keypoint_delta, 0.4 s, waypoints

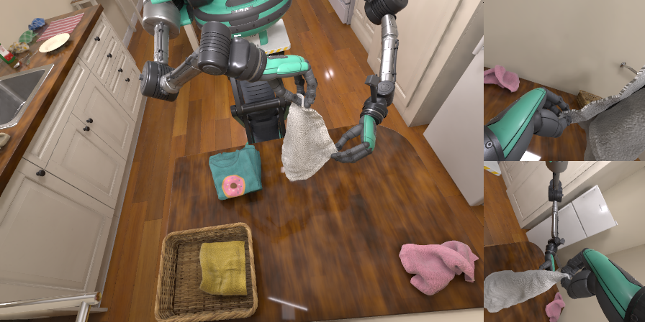R 48 382 398, 30 93 -20, 83 -15 54, 0, tips 11 48 121, 20 54 125, 3 57 126, -13 49 122, -28 51 109. L 146 590 386, -90 38 -22, -21 5 98, 0, tips 19 -45 122, 25 -58 125, 4 -50 122, -13 -50 122, -28 -52 110. Base. Camera 1556, -17 82 55, 98 20 0

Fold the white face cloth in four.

R500507521517492493515492496t508526485i499481491m502488494r500501500l500500500 L528466507516534509514533509t501472484i495521491m501504498r500499500l500500500
